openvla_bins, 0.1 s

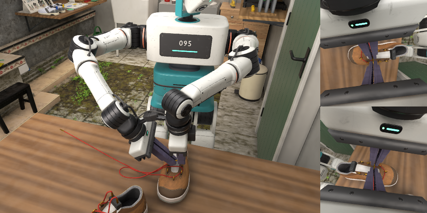R 38 176 825, 62 59 51, -13 73 -68, 4. L 69 170 812, 10 68 72, 13 -73 67, 4. Base. Camera 695, 1 -84 -54

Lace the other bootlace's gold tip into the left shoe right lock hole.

128 128 128 128 128 128 1 128 128 128 128 128 128 37 128 128 128
